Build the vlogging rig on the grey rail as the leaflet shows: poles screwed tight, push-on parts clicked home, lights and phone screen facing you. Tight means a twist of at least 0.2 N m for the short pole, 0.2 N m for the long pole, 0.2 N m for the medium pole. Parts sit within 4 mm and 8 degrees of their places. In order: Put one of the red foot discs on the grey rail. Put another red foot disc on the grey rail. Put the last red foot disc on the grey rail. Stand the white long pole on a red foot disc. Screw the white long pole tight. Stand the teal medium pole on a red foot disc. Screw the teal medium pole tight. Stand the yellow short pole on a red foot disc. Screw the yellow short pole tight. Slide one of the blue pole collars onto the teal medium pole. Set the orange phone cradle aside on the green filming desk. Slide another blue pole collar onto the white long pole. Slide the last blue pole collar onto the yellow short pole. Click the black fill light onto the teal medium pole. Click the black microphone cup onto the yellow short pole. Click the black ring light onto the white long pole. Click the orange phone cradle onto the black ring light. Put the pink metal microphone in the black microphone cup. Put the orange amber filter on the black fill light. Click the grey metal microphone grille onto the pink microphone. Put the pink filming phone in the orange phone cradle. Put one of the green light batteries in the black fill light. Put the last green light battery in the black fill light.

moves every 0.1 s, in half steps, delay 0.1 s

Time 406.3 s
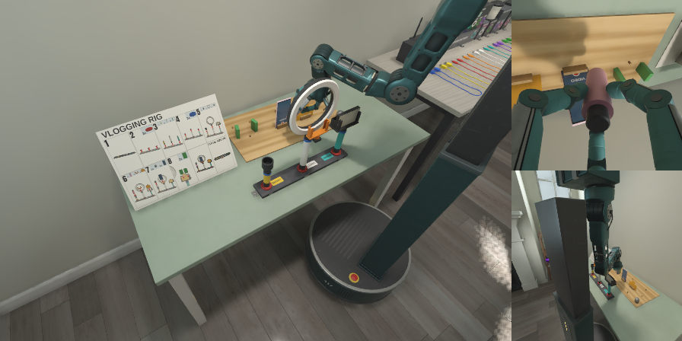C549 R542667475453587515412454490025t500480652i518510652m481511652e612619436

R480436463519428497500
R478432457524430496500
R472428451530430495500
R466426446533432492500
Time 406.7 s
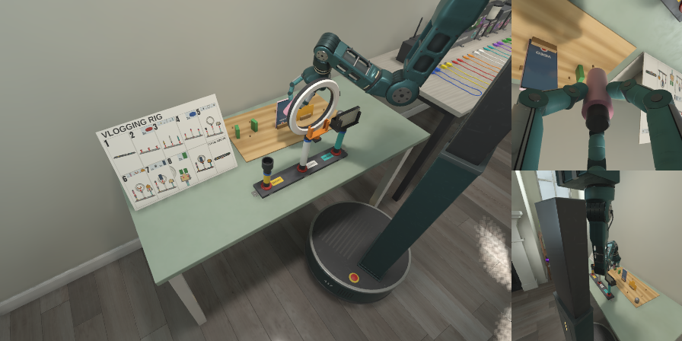C549 R537653466451587503431463438025t500480652i518510652m481511652e612619435

R458424444533438492500i468482477m532483478
R450426439533444492500
R444434437531450492500m532483478
R438440436529458490500m532483478
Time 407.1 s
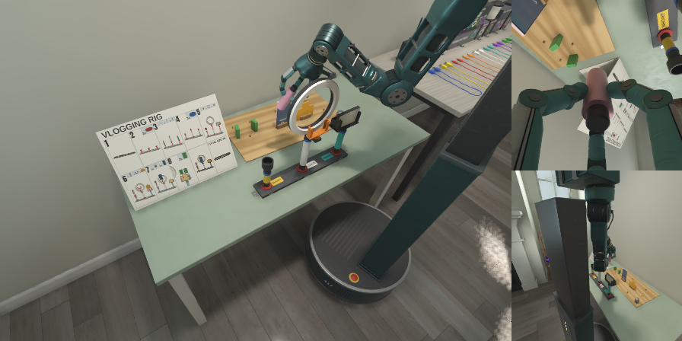C549 R528636453455589504465487407025t500480652i518510652m481511652e605618432

R431450433527464487500m532483478
R425462430522468483500m532483478
R424480428516470477500m532483478
R429500425511470473500m532483478
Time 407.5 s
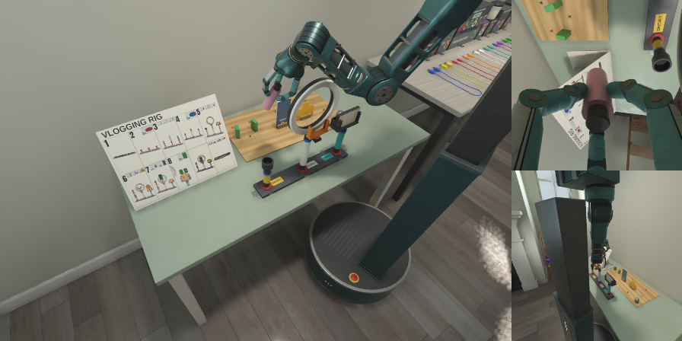C549 R512627439465593511491508401025t500480652i518510652m481511652e588612425

R447520420506468472500m532483478
R472540415501464473500m532483478
R495556417498456475500m532483478
R511568423495450474500m532483477
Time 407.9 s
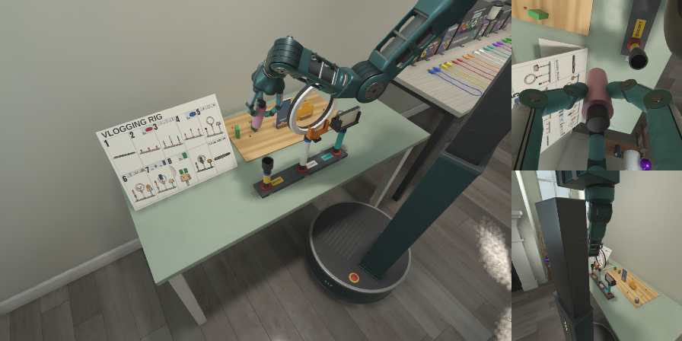C549 R503633420483598508520511403025t500480652i518510652m481511652e575603417

R522572440495450474500m532483477
R529566461494454480500m532483478
R526556481494468487500m532483478
R514546493496484493500m532483478
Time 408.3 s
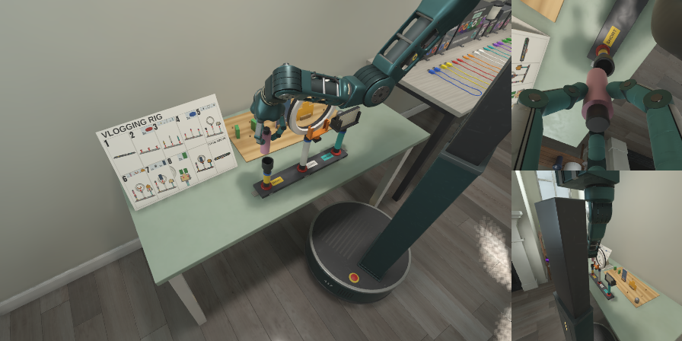C549 R508648409499600502554502416025t500480652i518510652m481511652e578605414

R506530498m532483477
Rm532483477
Rm532484477
Rm532484478
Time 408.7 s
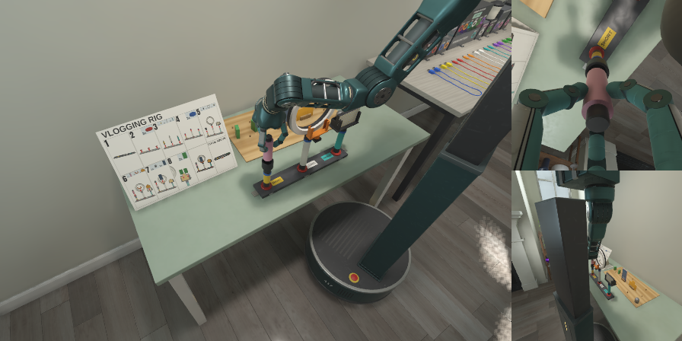C549 R509653408501600500557500418025t500480652i518510652m481511652e580607415

Rm532484478
R501504502m532484478
R501510502m532484478
R501514502m532484478
R501514502m532484478
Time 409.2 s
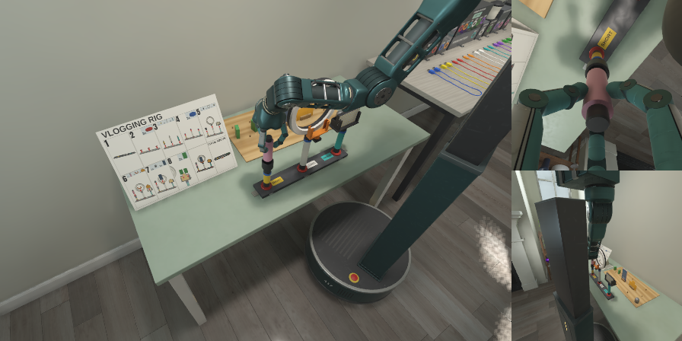C549 R510654408501600500557500418025t500480652i518510652m481511652e581607415

R500512500m532484478
R500514500m532484478
R500518500m532484478
R501522502i468482477m532484478
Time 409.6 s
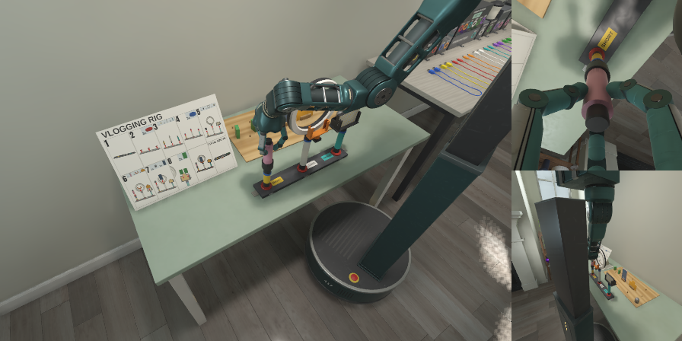C549 R510658408501600500557500418025t500480652i518510652m481511652e581607416

R501522502i468482477m532484478
R500522500i468482477m532484478
R500516500i467482477m532484478
Ri467482477m532484478
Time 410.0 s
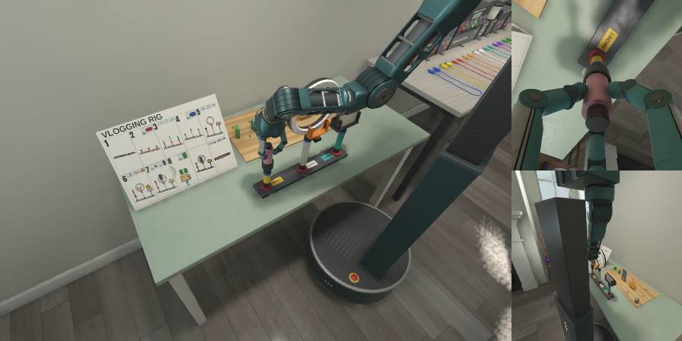C549 R510663408501600500557500418025t500480652i518510652m481511652e581607416

Ri467482477m532484478
Ri467482477m532484478
Ri467482477m532484478
R501502502t500513494i482490490m518491491
Rt500499500i499500500m501500500
Ri501500500m499500500
Rt500499500i501501500m499501500
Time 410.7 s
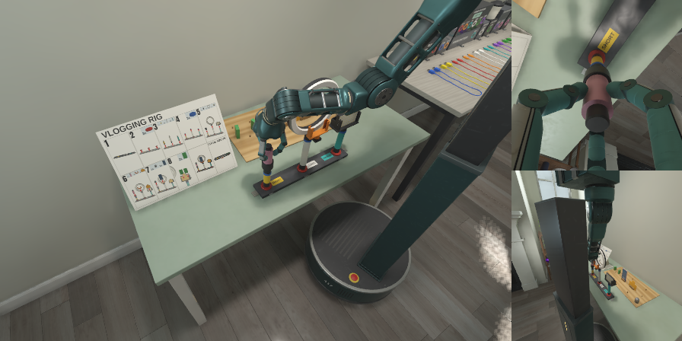C549 R510663408500600500557500418028t500479652i519511653m480511652e582607416

Rt500499500i501501500m499501500
R500502500t500498500i502501500m499501500
Rt500492500i507504500m494503500
Ri506503500m494504500
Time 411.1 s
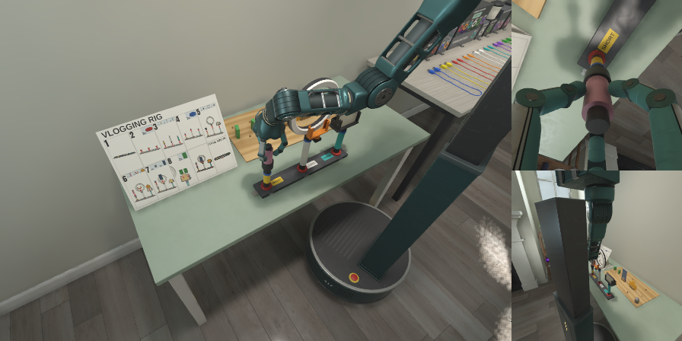C549 R510664408501600500557500418032t500477652i521512653m478513653e582607416

Rm496502500
hold
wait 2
R500480500
R500458500
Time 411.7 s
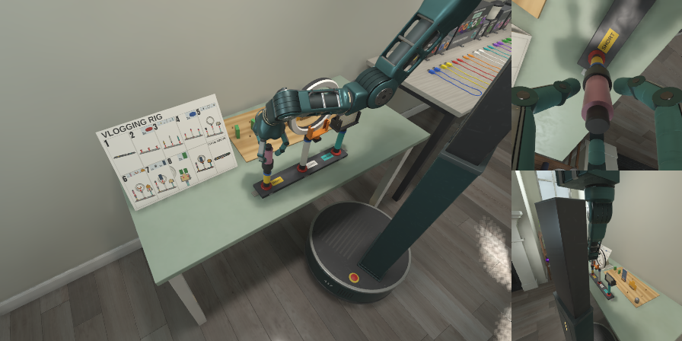C549 R510664408501600500557500418044t500470652i526515653m473515653e582607416

R500448500
R498448501t500503500i497498500m503498500
R494450502t500503499i495497498m505497498
R486452504502498499500t500512496i484491494m515491494
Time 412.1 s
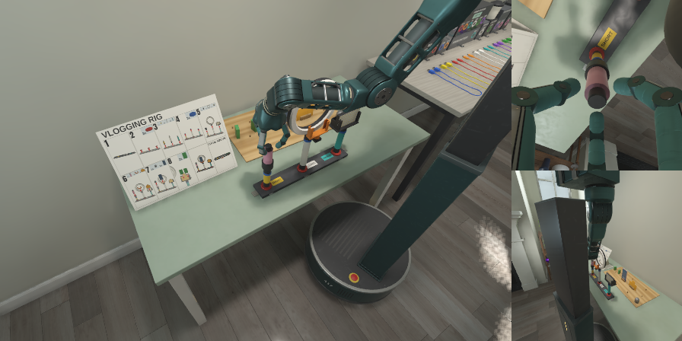C549 R510653408500600500557500418043t500471652i526515653m474515653e581607415

R476444514502494499500t500502499i497499499m502499499
R469434525504490499500t500509497i489494496m511494496
R479432548507488503500t500495502i507504503m494503503
R498434566506486506500
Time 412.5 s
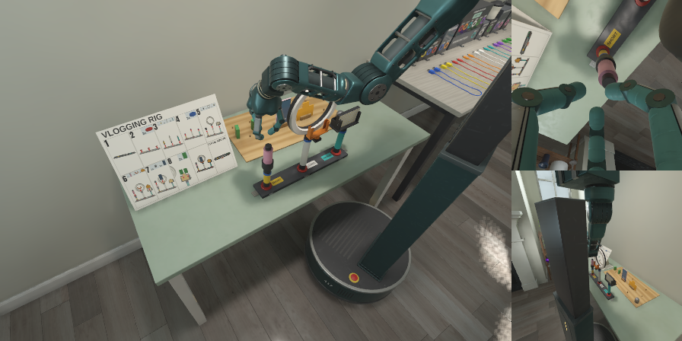C549 R505641411501600502560501420025t500478650i517510650m482510650e575603415

R529448577506486508500
R554464577506486508500t500498501
R570480576503488508500
R574492576500492507500
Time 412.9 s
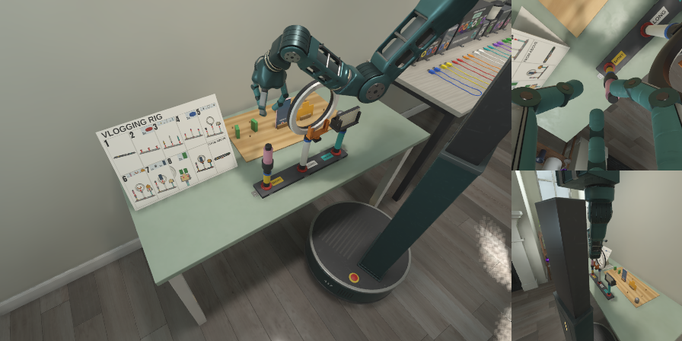C549 R509629427494600506568508427036t500474652i523513652m478513652e580607422

R573504577496496505500
R566512578496498501500
R559520581494500499500
R553528587493502497500
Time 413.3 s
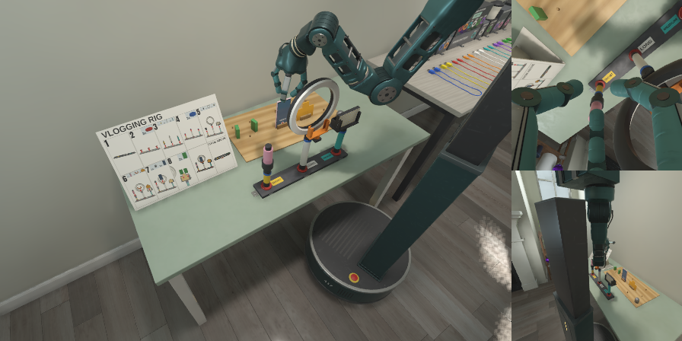C549 R525629444490599504571510430036t500474652i523513652m477513652e595615430

R549534588494502494500
R546540587493504493500
R540544586496508493500
R538548585496510493500
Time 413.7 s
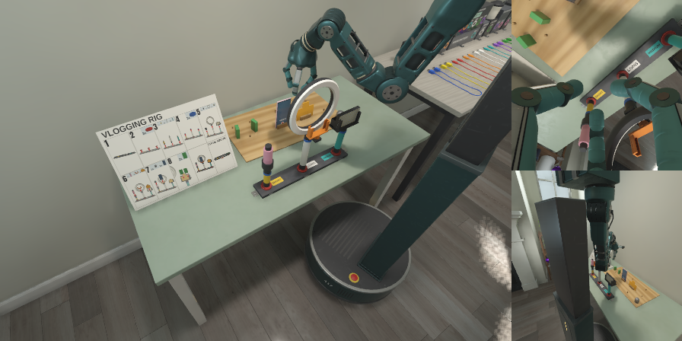C549 R536637463494600498570503429036t500474652i523513652m477513652e604618436

R536550584496510493500
R535552582497510495500
R533556582498512494500
R533558582498514494500
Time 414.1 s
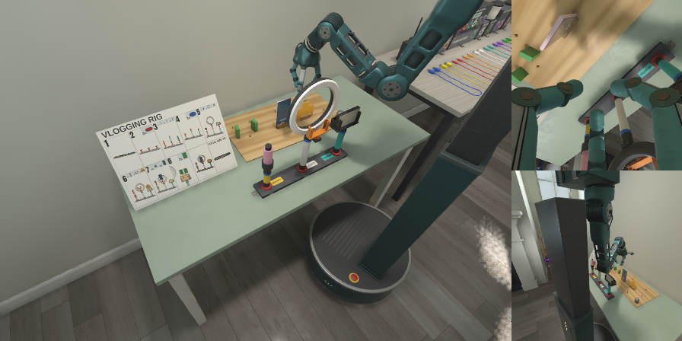C549 R545648482498600494564497424036t500474652i523513652m477513652e608618440

R531560580499514496500
R530562578499514496500
R528564578501514494500
R527566573502516496500
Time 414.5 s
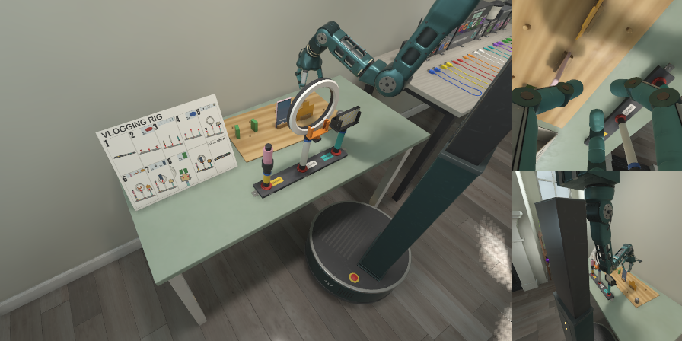C549 R552661499502600492556492417036t500474652i523513652m477513652e608617445

R525568563502514496500
R519564550501510497500
R510554529502506499500
R503542512
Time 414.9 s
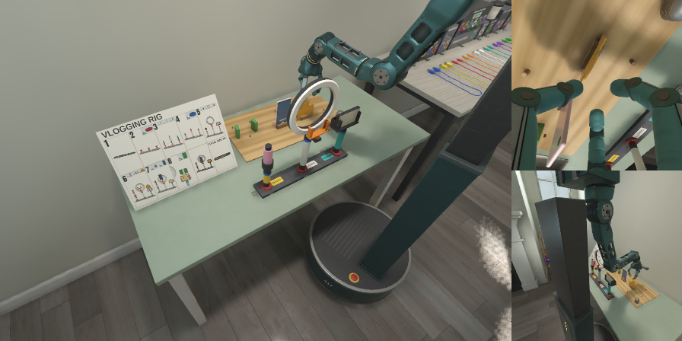C549 R557676513504600491547491412036t500474652i523513652m477513652e606615452

R501522502
hold
hold
hold
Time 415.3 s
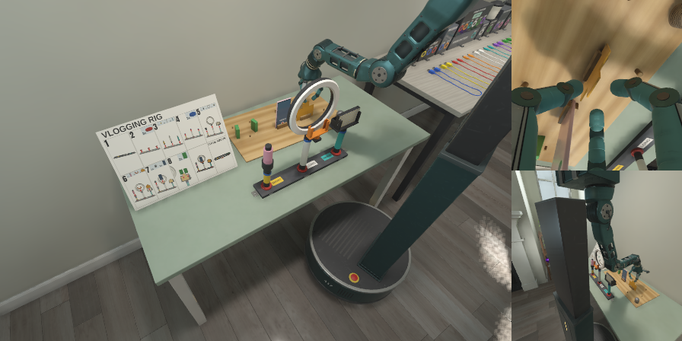C549 R558682515504600492546491412036t500474652i523513652m477513652e605615453

R500520500
R499538498
R499538498500498500500
R500528500
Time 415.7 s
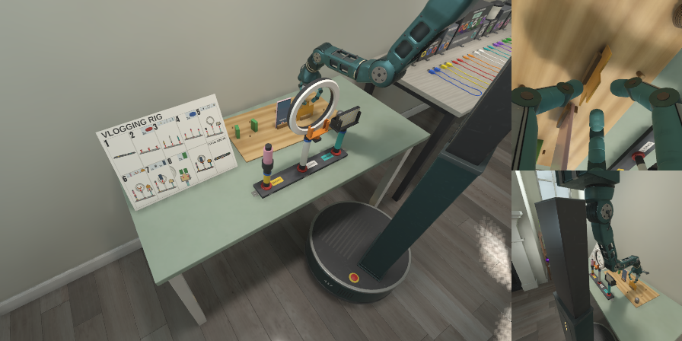C549 R558686515504600492546491412036t500474652i523513652m477513652e605615453

R500516500
hold
R500500500500500500500
Rt500502500i498499500m502499500
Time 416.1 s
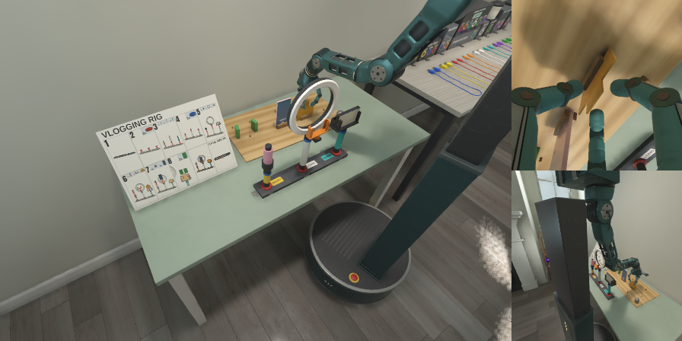C549 R558690514504600492547491412036t500474652i523513652m477513652e604614454

Rt500504500i496498500m504498500
Rt500504500
Rt500504500i496498500m504498500
Rt500504500i496498500m504498500
Rt500504500i496498500m504498500
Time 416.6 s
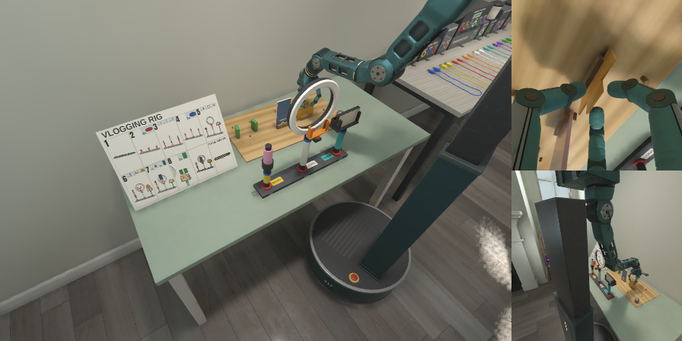C549 R558690515504600492547491412028t500478652i519511652m481511652e604614454

Rt500504500i496498500m504498500
Rt500504500i496498500m504498500
Rt500504500i496498500m504498500
Rt500504500i496497500m504498500
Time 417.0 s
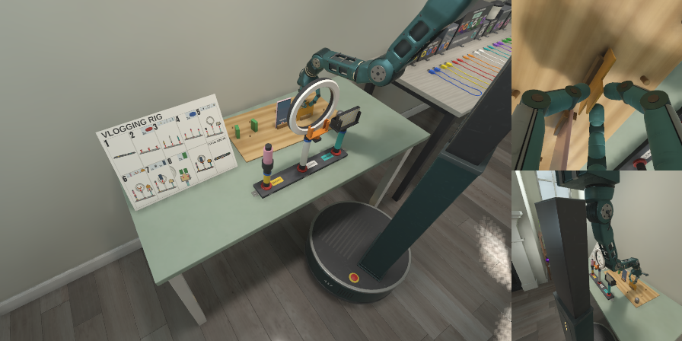C549 R558690515504600492547491412018t500483652i515509652m485508652e604614454

Rt500504500i496497500m504498500
Rt500504500i495497500m504498500
Rt500504500i495497500m504497500
Ri497498500m505497500
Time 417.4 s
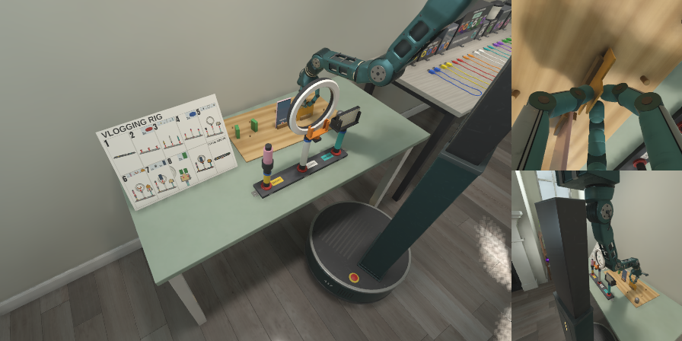C549 R558690514504600492547491412008t500488652i510506653m489506653e604614454

Rt500499500i500500499m505497500
R500500500t500502499i497498498m502499498
Rt500510495i487493492m511494492
Rt500518490i479487486m520489485
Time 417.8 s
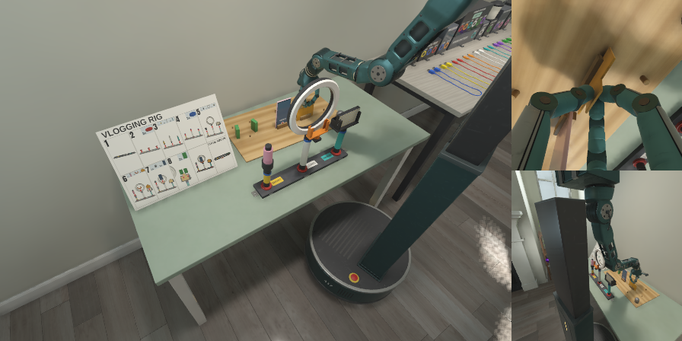C549 R558690514504600492547491412004t500488653i509505652m492505653e604614454

R500498500t500523486i475485480m525485480
R498484501i476486482m524486482
R500470500i477486482m523486482
R506464498500502500500
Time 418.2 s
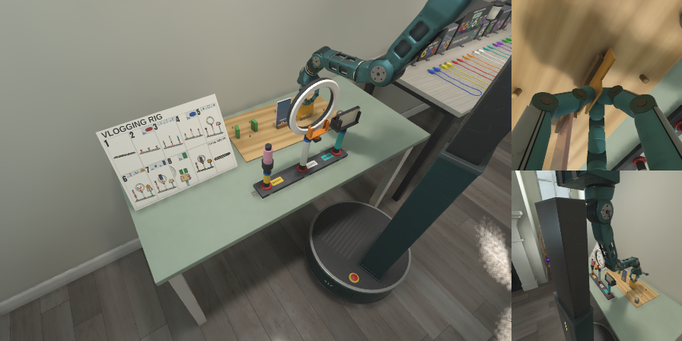C549 R557687515504600492547491412000t500490652i506503651m494503651e605615454

R516462499500506500500m522486483
R539458498500512500500
R563454494500520500500i478486483m522486483
R587454490500528500500i478486483m522486483
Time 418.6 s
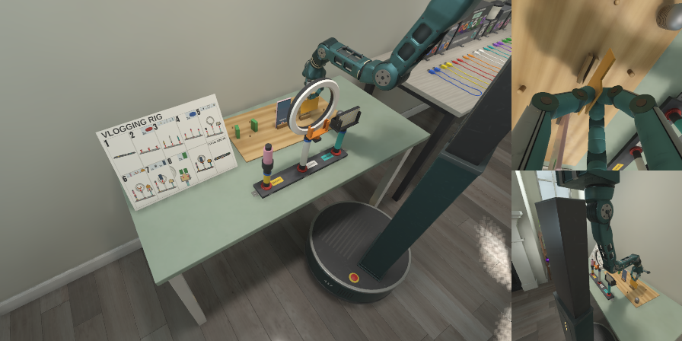C549 R564678514503600492541492409000t500490652i506503651m494503651e608616451

R598456488502532499500i478486483m522486483
R602460487502532499500i478485483m522486483
R604462486502534499500i478485483m522486483
R604464486502534499500i478485483m522485483
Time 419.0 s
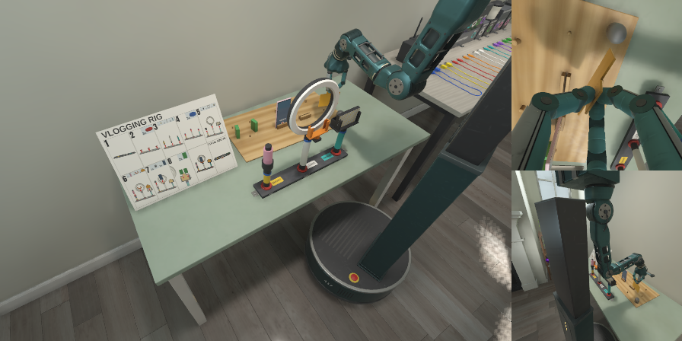C549 R588668511500600493515493401000t500490652i506503651m494503651e620619439

R602464487502534499500i478485483m522485483
R601464486501534497500i479485482m522485482
R595466487501530497500i479485482m521485482
R575474491501524497500i479485483m521485482
